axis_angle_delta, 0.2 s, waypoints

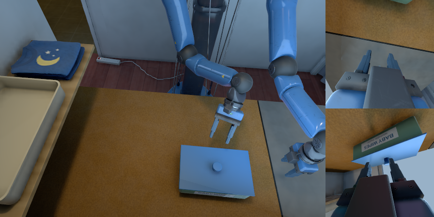R 597 42 138, 64 -21 -74, 32 95 1, 54. L 679 308 96, 1 0 -100, -100 -1 0, 48. Base. Camera 969 -162 862, -55 -4 -83, -9 100 2

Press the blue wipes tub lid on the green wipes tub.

right position: -2.2 -0.1 0.2; rotation: -0.53 0.47 -0.71 0.3
left position: 0.0 0.0 0.0
base: 0.0 0.0 0.0
